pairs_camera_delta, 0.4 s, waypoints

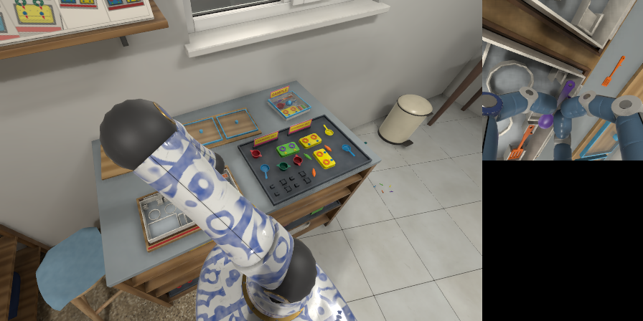R -157 77 858, -30 25 92, -36 -92 14, 4, tips 0 -15 133, 6 4 133, -7 4 132. Base. Camera 780, 0 -61 -79

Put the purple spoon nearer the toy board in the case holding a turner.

position x=+1 y=+8 z=+10 grip=-4 thumb thumb_x=+0 thumb_y=+4 thumb_z=-2 index index_x=-4 index_y=-3 index_z=-3 middle middle_x=+4 middle_y=-3 middle_z=-3 | base forward=+0 left=+0 turn_left=+0.0
